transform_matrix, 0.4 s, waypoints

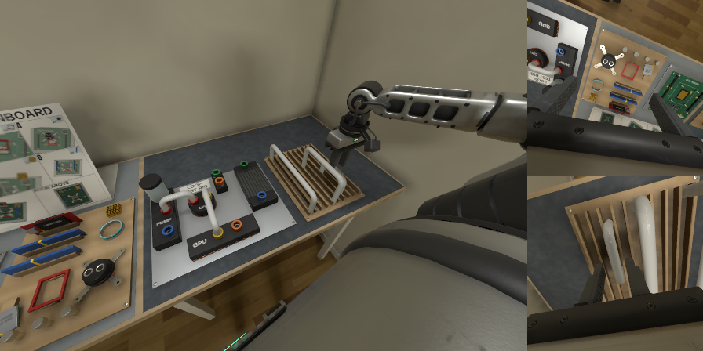R 322 -460 89, 0 0 -100, 14 99 0, 32. L 389 238 294, 0 0 -100, 0 100 0, 110. Base. Head -33 47. Camera 107 -43 471, 57 -37 -73, -54 -84 0
right matrix: -0.990 0.138 -0.001 0.322 0.138 0.990 0.001 -0.460 0.002 0.001 -1.000 0.089; gripper: 0.032
left matrix: -1.000 -0.001 0.000 0.389 -0.001 1.000 0.000 0.238 0.000 0.000 -1.000 0.294; gripper: 0.110
base: 0.000 0.000 0.000
head: -0.575 0.819

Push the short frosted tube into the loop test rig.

right matrix: -0.990 0.138 0.002 0.321 0.138 0.990 0.017 -0.460 0.000 0.017 -1.000 0.061
head: -0.570 0.818
